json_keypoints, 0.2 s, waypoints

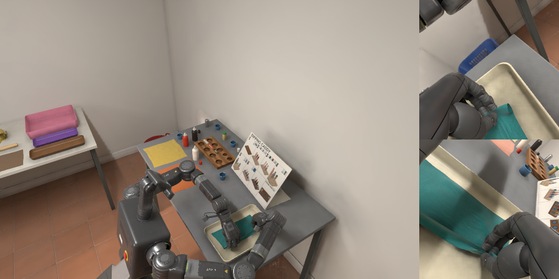R 614 -182 25, 0 2 -100, 1 100 2, 0, tips 15 43 122, 21 58 125, 4 57 125, -12 52 122, -28 54 109. L 432 -182 25, 0 -2 -100, 1 100 -2, 0, tips 16 -45 122, 21 -58 125, 4 -58 124, -12 -54 122, -27 -56 109. Base. Camera -30 -863 1281, 39 72 -58, 87 -49 -2
{"right": {"points": [614.3, -184.0, 144.5, 614.3, -192.1, 24.4, 614.4, -172.1, 24.7], "thumb": [15.4, 43.1, 122.2], "index": [21.0, 57.9, 125.0], "middle": [4.1, 56.8, 124.8], "ring": [-12.4, 52.2, 121.9], "little": [-27.7, 54.5, 109.3]}, "left": {"points": [432.3, -179.6, 144.6, 432.1, -172.1, 24.4, 432.0, -192.1, 24.8], "thumb": [15.9, -44.8, 121.9], "index": [21.2, -57.6, 125.0], "middle": [3.5, -57.5, 124.2], "ring": [-12.5, -53.8, 122.1], "little": [-27.2, -55.7, 109.5]}, "base": [0.0, 0.0, 0.000]}

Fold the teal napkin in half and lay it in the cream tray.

{"right": {"points": [614.5, -186.2, 141.7, 614.6, -196.2, 21.7, 614.8, -176.2, 21.7], "thumb": [17.1, 52.3, 118.7], "index": [20.4, 49.6, 121.9], "middle": [4.1, 54.3, 123.5], "ring": [-12.4, 52.6, 121.9], "little": [-27.6, 55.3, 109.4]}, "left": {"points": [432.0, -182.7, 141.1, 431.8, -175.5, 20.9, 431.7, -195.5, 21.4], "thumb": [17.1, -53.6, 117.7], "index": [20.6, -49.1, 122.0], "middle": [4.0, -55.8, 123.2], "ring": [-12.5, -54.3, 122.0], "little": [-27.1, -55.7, 109.5]}, "base": [-0.3, 0.1, 0.000]}
